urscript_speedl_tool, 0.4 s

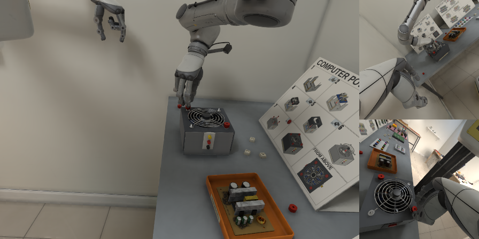R 50 313 666, -2 100 -4, -48 -4 -88, 25, tips 15 30 134, 26 71 136, 7 71 135, -11 43 71. L -226 166 831, 0 100 0, -100 0 9, 31, tips 13 -18 134, 16 -84 136, 7 -47 80, -11 -43 71. Base. Camera 438, 3 50 86, 100 -7 0

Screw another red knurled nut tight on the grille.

speedl(in_tool([0.000, -0.001, 0.022, 0.00, 0.00, 0.00]), a=5) # right
rq_move(194) # right
set_thumb([0.000, 0.000, 0.000]) # right
set_index([0.000, 0.000, 0.000]) # right
set_middle([0.000, 0.000, 0.000]) # right
set_ring([0.000, 0.000, 0.000]) # right
speedl(in_tool([0.000, 0.000, 0.000, 0.00, 0.00, 0.00]), a=5) # left
rq_move(178) # left
set_thumb([0.000, 0.000, 0.000]) # left
set_index([0.000, 0.000, 0.000]) # left
set_middle([0.000, 0.000, 0.000]) # left
set_ring([0.000, 0.000, 0.000]) # left
set_base([0.000, 0.000, 0.000])
